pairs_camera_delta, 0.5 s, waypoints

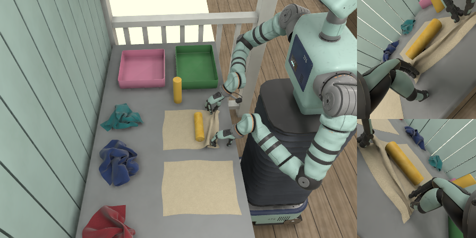R 168 -40 1394, 1 65 76, -99 10 -8, 3, tips 10 32 103, 23 47 107, 2 48 107. L 195 113 1282, 0 64 77, 100 7 -5, 45, tips 12 -10 104, 17 -68 106, 3 -68 105. Base. Camera 1067, -2 -65 -76

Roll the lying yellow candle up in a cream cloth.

R: position x=+0 y=+0 z=+0 rotation rx=+0.0 ry=-0.4 rz=+0.3 grip=+48 thumb thumb_x=+1 thumb_y=-25 thumb_z=+1 index index_x=-4 index_y=+24 index_z=-1 middle middle_x=+0 middle_y=+23 middle_z=-1 | L: position x=+0 y=+1 z=+0 grip=-1 thumb thumb_x=+0 thumb_y=-1 thumb_z=+1 index index_x=+0 index_y=+0 index_z=+0 middle middle_x=+0 middle_y=+0 middle_z=+0 | base forward=+0 left=+0 turn_left=+0.0
